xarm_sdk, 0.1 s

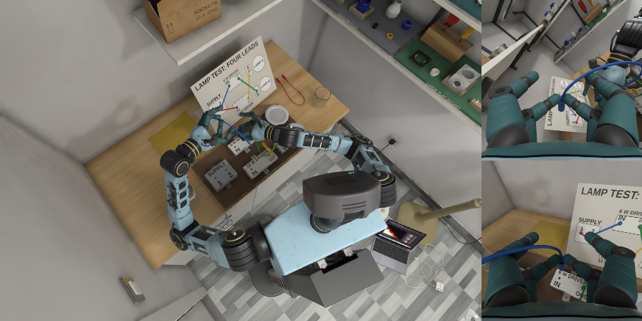R 529 52 251, 71 60 -38, 64 -77 -2, 66, tips 19 -41 131, 19 41 131, -19 9 127, -19 -9 127. L 477 132 445, 47 -87 -15, -67 -23 -71, 66, tips 19 41 131, 19 -41 131, -19 -9 126, -19 9 126. Base. Camera 35 256 1260, 33 -14 -94, -39 -92 0
right.set_servo_cartesian([529.2, 51.9, 250.8, -176.3, -67.8, 36.2])
right.set_gripper_position(502)
right.move_thumb(18.6, -41.0, 131.1)
right.move_index(18.6, 41.1, 131.2)
right.move_middle(-18.6, 8.8, 126.9)
right.move_ring(-18.6, -8.8, 126.7)
left.set_servo_cartesian([477.0, 132.0, 444.9, -102.2, -43.7, -143.4])
left.set_gripper_position(501)
left.move_thumb(18.6, 40.9, 130.7)
left.move_index(18.6, -41.1, 131.1)
left.move_middle(-18.6, -8.6, 126.3)
left.move_ring(-18.6, 8.9, 126.4)
base.move(0.0, 0.0, 0.0)

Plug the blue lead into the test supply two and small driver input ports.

right.set_servo_cartesian([533.9, 60.6, 223.8, -178.4, -68.6, 33.3])
right.set_gripper_position(504)
right.move_thumb(18.7, -41.5, 130.3)
right.move_middle(-18.6, -4.7, 119.3)
right.move_ring(-18.6, 4.6, 119.1)
left.set_servo_cartesian([464.8, 147.0, 384.5, -101.6, -57.8, -140.1])
left.move_thumb(18.6, 41.1, 130.7)
left.move_index(18.6, -40.6, 131.1)
left.move_middle(-18.6, 4.8, 118.9)
left.move_ring(-18.6, -4.5, 119.0)
base.move(-0.1, 0.2, 0.0)
